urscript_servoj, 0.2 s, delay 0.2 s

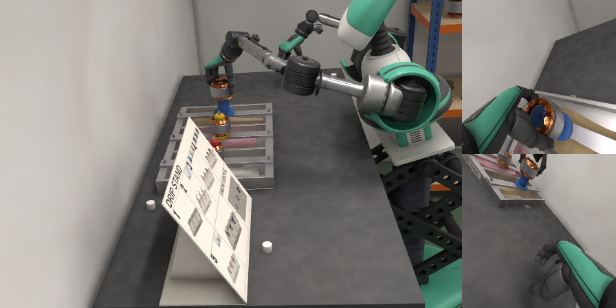R joints 121 129 -89 112 106 -75 -35, 320 -547 85, 1 -2 -100, 95 30 1, 42, tips 15 18 124, 23 76 126, 6 76 125, -10 40 66, -21 39 60. L joints 120 -6 -92 57 90 -59 21, 597 -210 152, 4 -1 -100, -69 72 -3, 74, tips 15 -1 125, 23 -90 126, 6 -90 126, -10 -43 56, -22 -42 51. Torso joints 148. Base. Camera 539 1632 845, 2 -89 -46, -100 1 -7
servoj([2.1143, 2.2504, -1.5546, 1.9609, 1.8465, -1.3042, -0.6080]) # right
rq_move(143) # right
set_thumb([0.015, 0.018, 0.124]) # right
set_index([0.023, 0.076, 0.126]) # right
set_middle([0.006, 0.076, 0.125]) # right
set_ring([-0.010, 0.040, 0.066]) # right
set_little([-0.021, 0.039, 0.060]) # right
servoj([2.0913, -0.1099, -1.5998, 1.0030, 1.5785, -1.0254, 0.3622]) # left
rq_move(57) # left
set_thumb([0.015, -0.001, 0.125]) # left
set_index([0.023, -0.090, 0.126]) # left
set_middle([0.006, -0.090, 0.126]) # left
set_ring([-0.010, -0.043, 0.056]) # left
set_little([-0.022, -0.042, 0.051]) # left
set_torso([0.148])
set_base([0.000, 0.000, 0.0000])

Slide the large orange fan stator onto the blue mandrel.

servoj([2.1145, 2.2543, -1.5532, 1.9646, 1.8465, -1.3048, -0.6084]) # right
rq_move(142) # right
set_thumb([0.015, 0.019, 0.124]) # right
servoj([2.0874, -0.1011, -1.6124, 1.0240, 1.5729, -1.0120, 0.3775]) # left
rq_move(98) # left
set_thumb([0.016, -0.045, 0.120]) # left
set_index([0.021, -0.066, 0.125]) # left
set_middle([0.006, -0.066, 0.121]) # left
set_little([-0.021, -0.041, 0.051]) # left
